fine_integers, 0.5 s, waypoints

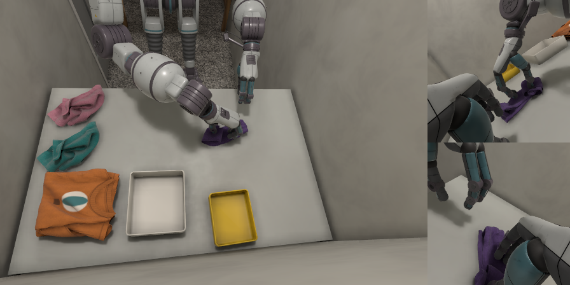R 626 155 37, 1 2 -100, 21 98 2, 41, tips 21 27 153, 30 88 155, 6 89 154. L 488 251 74, 37 -4 -93, -92 10 -37, 42, tips 21 -27 153, 30 -89 155, 6 -89 155. Base. Camera 1018 -44 822, -40 18 -90, 15 98 13
62613,15471,3670,3379,31157,365,4141,2143,2678,15327,2966,8845,15469,576,8873,15436,48786,25058,7382,-19060,21257,-4060,4154,2122,-2709,15326,2976,-8898,15488,577,-8907,15478,0,0,0

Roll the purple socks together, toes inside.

62494,14853,5966,3551,31137,728,5086,2142,2213,15327,2966,9345,15469,576,9373,15436,48793,25044,7381,-19059,21258,-4057,4161,2120,-2721,15325,2975,-8899,15490,578,-8907,15482,18,-1,0
